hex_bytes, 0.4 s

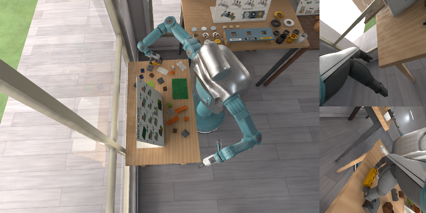R -63 1321 943, 0 98 -21, 100 0 -1, 40, tips 15 9 117, 15 83 117, 6 45 63. L 293 1300 104, 0 100 0, 89 0 46, 96, tips 15 12 123, 21 -106 124, 4 -106 125. Base. Camera 1332, -2 93 37, 100 2 0

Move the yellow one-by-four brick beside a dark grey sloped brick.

8008008008008008008907EE7B184E7FC84F851800800800800800800800800800000800800800800800800800800800800800800
